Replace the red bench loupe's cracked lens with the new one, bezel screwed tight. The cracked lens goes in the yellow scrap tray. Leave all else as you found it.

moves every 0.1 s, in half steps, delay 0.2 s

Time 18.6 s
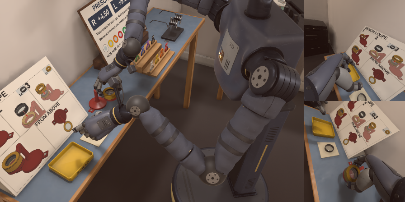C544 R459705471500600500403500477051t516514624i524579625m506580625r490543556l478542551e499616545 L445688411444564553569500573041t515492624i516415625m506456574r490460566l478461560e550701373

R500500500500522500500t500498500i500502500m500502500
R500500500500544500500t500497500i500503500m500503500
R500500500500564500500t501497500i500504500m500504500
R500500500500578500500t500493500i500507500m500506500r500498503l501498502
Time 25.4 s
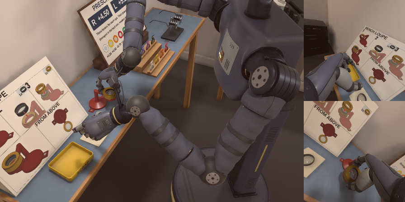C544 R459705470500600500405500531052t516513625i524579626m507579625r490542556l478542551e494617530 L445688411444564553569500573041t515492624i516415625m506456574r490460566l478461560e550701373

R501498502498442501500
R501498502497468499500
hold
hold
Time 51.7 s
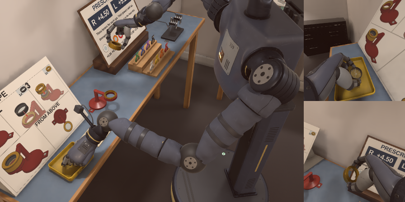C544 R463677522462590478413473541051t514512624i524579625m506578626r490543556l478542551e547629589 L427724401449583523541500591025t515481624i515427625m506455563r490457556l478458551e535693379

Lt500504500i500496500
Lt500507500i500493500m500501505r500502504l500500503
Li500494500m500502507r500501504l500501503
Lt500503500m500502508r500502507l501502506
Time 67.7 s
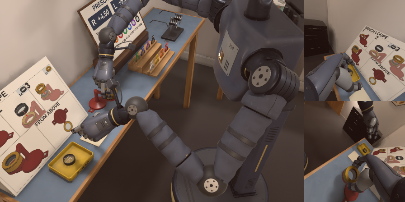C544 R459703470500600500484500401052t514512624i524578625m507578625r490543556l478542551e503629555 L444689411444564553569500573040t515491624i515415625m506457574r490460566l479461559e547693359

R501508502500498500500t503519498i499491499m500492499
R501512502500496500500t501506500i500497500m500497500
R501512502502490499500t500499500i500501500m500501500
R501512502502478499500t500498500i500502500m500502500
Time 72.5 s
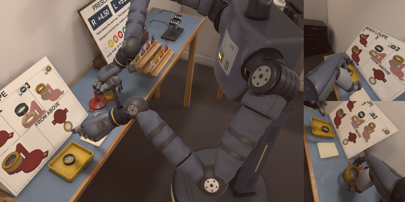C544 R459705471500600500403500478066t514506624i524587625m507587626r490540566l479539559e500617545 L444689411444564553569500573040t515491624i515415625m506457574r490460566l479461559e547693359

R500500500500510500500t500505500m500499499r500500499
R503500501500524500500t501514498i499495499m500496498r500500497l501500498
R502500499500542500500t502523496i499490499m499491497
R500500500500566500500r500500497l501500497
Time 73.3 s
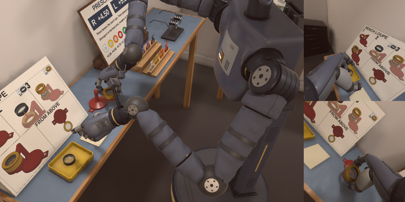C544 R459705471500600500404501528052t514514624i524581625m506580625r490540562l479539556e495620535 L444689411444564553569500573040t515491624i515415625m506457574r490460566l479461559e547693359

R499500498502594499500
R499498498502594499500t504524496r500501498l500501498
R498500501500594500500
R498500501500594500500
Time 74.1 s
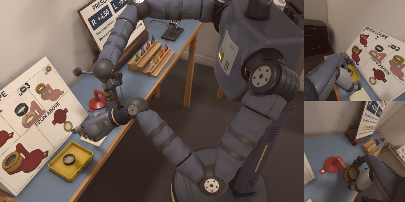C544 R459705471500600499515500599051t515513624i524580625m506579625r490541557l479540552e490631511 L444689411444564553569500573040t515491624i515415625m506457574r490460566l479461559e547693359

R498500501500594500500
R498500501500594500500
R499500503498594501500
R499500503498594501500
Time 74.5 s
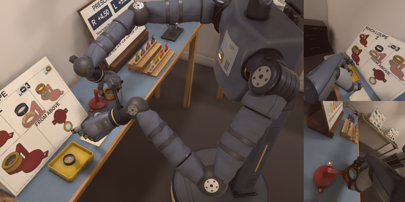C544 R459705470500600500576500564052t515513624i524580626m506579625r490542556l478542551e490636508 L444689411444564553569500573040t515491624i516415625m506457574r490460566l479461559e547693359

R499500503500594500500
R499500503500594500500
R499500503498594501500e512500585
R499500503498594501500
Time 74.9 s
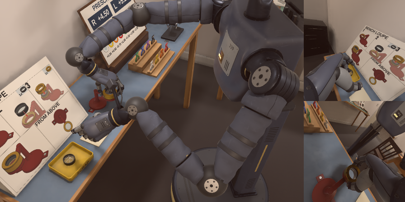C544 R459705470500600501600500498052t515513624i524580626m506579625r490542556l478542551e491640516 L444689411444564553569500573040t515491624i515415625m506457574r490460566l479461559e547693359

R499500503498594501500
R501500502498594501500
R502500503498594501500
R502500503499594503500
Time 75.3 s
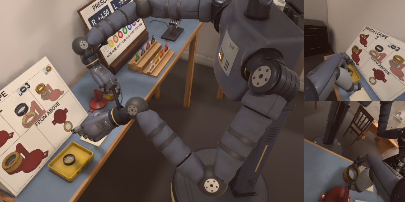C544 R459705470500600501568501426051t515513624i524580626m506579625r490542556l478542551e496640539 L444689411444564553569500573040t515491624i515415625m506457574r490460566l479461559e547693359

R501500502499592503500
R501500502498578501500e524464549
R501500502498558501500
R503500501499532503500
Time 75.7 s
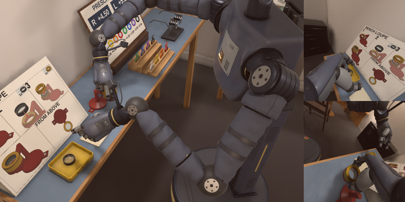C544 R459705470500600501512501401051t515513624i524580626m506579625r490542556l478542551e501636552 L444689411444564553569500573040t515491624i515415625m506457574r490460566l479461559e547693359

hold
hold
hold
Rt502512499i499493499m500495499r500501500
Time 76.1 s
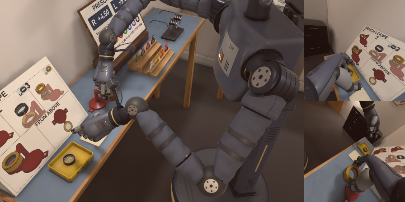C544 R459705471500600500484500401051t515513624i524580626m506579625r490542556l478542551e504631555 L444689411444564553569500573040t515491624i515415625m506457574r490460566l479461559e547694359

R503500501500496500500t499500500i500499500m500499500r500500499
R503500501500488500500t500499500i500502500m500501500r500499500
R503500501500478500500t500497500i500503500m500503500r500499500
R501500502500456500500t501497500i500504500m500504500
R500500500500436500500t500494500i500506500m500506500r500499502l500499501
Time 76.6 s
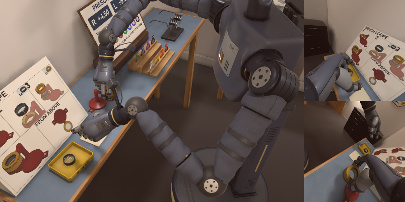C544 R459705470500600500488500401055t514511624i524581626m506580626r490542556l478542551e503632555 L444689411444564553569500573040t515491624i516415625m506457574r490460566l479461559e547694359

R499500498500422500500i500504500m501506500r500499503l501497503
R499500498500412500500t500497500m501503500r500499507l501498505
R499500498500410500500
R500500500500410500500l500500502
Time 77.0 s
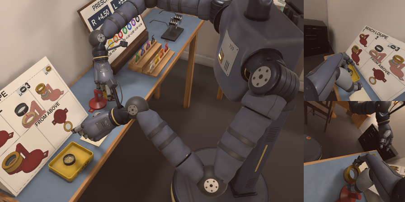C544 R459705471500600500533500405066t514506624i524587626m506587626r490540558l478540552e499638548 L444689411444564553569500573040t515491624i515415625m506457574r490460566l479461559e547694359

R500500500501410502500t500501500r500500502l500500502
R500500500503410501500r500500502
R500500500503410501500r500500502l500500502
R497500499503410501500r500500502l500500502
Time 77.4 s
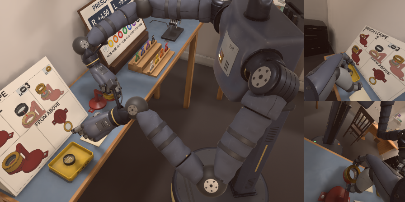C544 R459705471500600499590500456067t515506624i524587626m507588626r490540564l479539557e492641526 L444689411444564553569500573040t515491624i516415625m506457574r490460566l479461559e547694359

R498498501503410501500
R498498501501410502500
R498500501501408502500
R500500500502408503500e498472471
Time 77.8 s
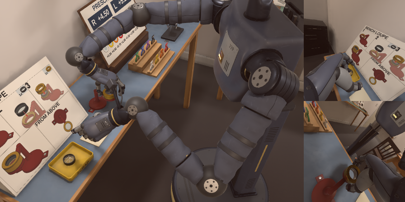C544 R459705470501600499599499515066t515506624i524587626m507588626r490540566l478539559e491640513 L444689411444564553569500573040t515491624i515415625m506457574r490460566l479461559e547694359

R500500500502410503500
R498498501501410502500
R500500500500410500500
R500500500500412500500
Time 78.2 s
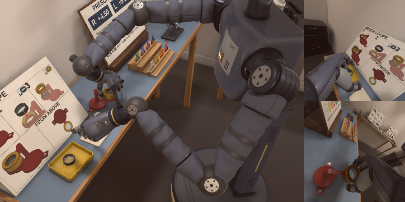C544 R459705471500600500566500575066t515506624i524587626m507588626r490540566l478539559e490635508 L444689411444564553569500573040t515491624i516415625m506457574r490460566l479461559e547693359

R500500500500412500500
R500498500500410500500
R500498500500410500500
R501500502500412500500
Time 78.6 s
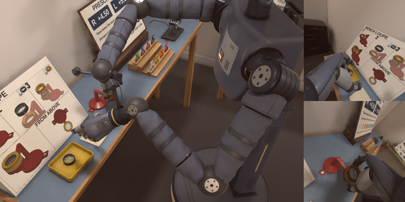C544 R459705470500600499503501600066t515506624i524587626m507588626r490540566l478539559e490629511 L444689411444564553569500573040t515491624i515415625m506457574r490460566l479461559e547693359

R501500502500412500500
R500500500500412500500
R500500500500410500500
R501500502500410500500e518476562
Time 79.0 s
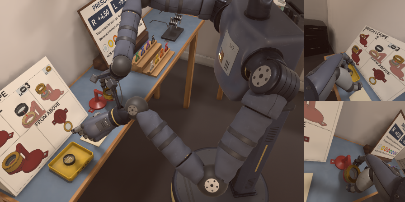C544 R459705470501600500432500573066t515506624i524587626m507588626r490540566l478539559e492621524 L444689411444564553569500573040t515491624i515415625m506457574r490460566l479461559e547693359

R501498502498412501500
R500498500498414501500
R500500500500426500500
R500500500500444500500e519512552
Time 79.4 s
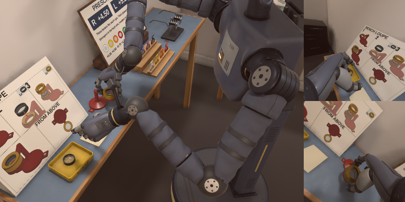C544 R459705470500600501402500521066t515506624i524587626m507588626r490540566l478539559e495617535 L444689411444564553569500573040t515491624i515415625m506457574r490460566l479461559e547693359

R498498501497470499500
R498500501497490499500
hold
hold
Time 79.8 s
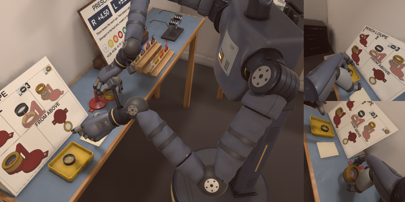C544 R459705471500600500403500477066t515506624i524587626m507588626r490540566l478539559e500618546 L444689411444564553569500573040t515491624i516415625m506457574r490460566l479461559e547693359

R498500501500502500500t500504500i500497500m500496500
R499500503500504500500t500511500i500489500m500488500
R501500502500506500500t500511500i500489500
R500500500500510500500t500502500i500500499m500499500
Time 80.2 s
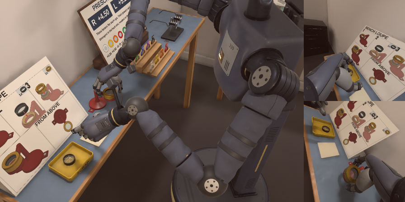C544 R459705470500600500403500477065t515507624i524587626m507587626r490540566l478539559e500618546 L444689411444564553569500573040t515491624i515415625m506457574r490460566l479461559e547693359

R502500499500524500500t501509499i499498499m499498498r500501498l501500499
R502500499500542500500t502519497i499494499m499493497r500500497l501500497
R499500498500566500500t503522496i499491499m499490497
R499498498500584500500t503520497i499490500m500490498r500500497
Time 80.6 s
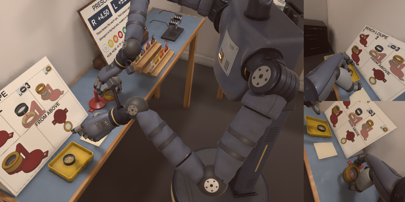C544 R459705471500600500401500488055t514512625i524582625m507581626r490540566l479539559e499619544 L444689411444564553569500573040t515491624i515415625m506457574r490460566l479461559e547693359

R497498499502592499500t503523496i499487499m500487498r500500497l500500498
R497500499502594499500l500501498
R497498499501596502500t503524496m500488498r500500497l501501498
R499500498501596502500i499489499l500501498
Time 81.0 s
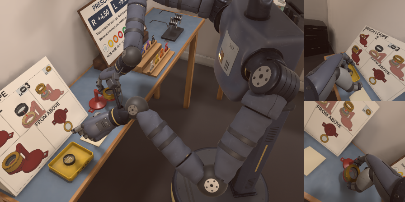C544 R459705471501600500411501545052t514514624i523580625m506580625r491540562l479539556e494622532 L444689411444564553569500573040t515491624i515415625m506457574r490460566l479461559e547693359

R497500499500594500500r500501497l500501498
R497500499499594498500e495508444
R497500499500594500500
R497500499500594500500r499501498l500501499
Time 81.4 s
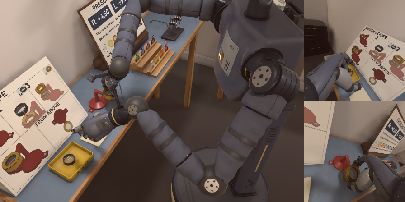C544 R459705471500600500462500593052t514513624i523580625m506579625r491540559l479541553e491629518 L444689411444564553569500573040t515491624i515415625m506457574r490460566l479461559e547693359

R498500501500594500500
R498500501500596500500
R497500502500596500500r500502499l500500499
R497500502500594500500e501522497
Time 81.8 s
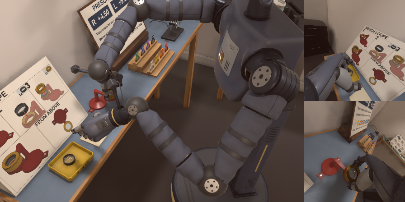C544 R459705470500600500532500595052t514513624i523580626m506579625r490542557l478542552e490633509 L444689411444564553569500573040t515491624i516415625m506457574r490460566l479461559e547693359

R499500503498594501500
R499500503498594501500
R498500504499596498500
R499500503500596500500
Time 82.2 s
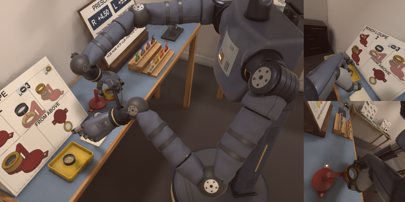C544 R459705470500600500587500550052t514513624i523580626m506579625r490543556l478542551e490638509 L444689410444564553569500573040t515491624i515415625m506457574r490460566l479461559e546694359

R499500503498594501500
R499500503498594501500
R500500504498596501500e516496592
R500500504498596501500
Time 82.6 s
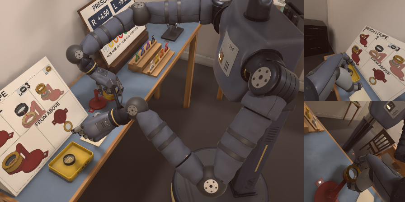C544 R459705470500600500596500472052t514513624i523580626m506579625r490543556l478542551e492642525 L444689411444564553569500573040t515491624i515415625m506457574r490460566l479461559e546694359

R502500503498596501500
R501500502498596501500
R501500502500594500500
R502500503500592500500
